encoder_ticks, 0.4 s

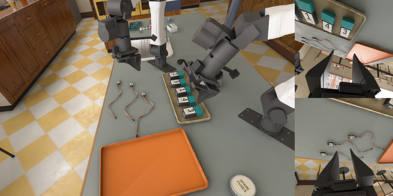R joints 19 -7 110 69 87 25, 270 -197 954, 11 10 -99, 9 99 11, 36. L joints 53 -29 132 43 100 28, 218 103 946, 47 -34 -81, 41 90 -15, 57. Camera 579 402 1341, -37 -66 -65, -81 57 -12
2266,1966,3303,2837,3034,2331,36,2650,1722,3545,2534,3180,2370,57

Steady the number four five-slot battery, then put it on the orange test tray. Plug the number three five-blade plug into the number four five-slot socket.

2393,2134,3201,2887,3093,2111,36,2803,1832,3517,2530,3247,2415,57
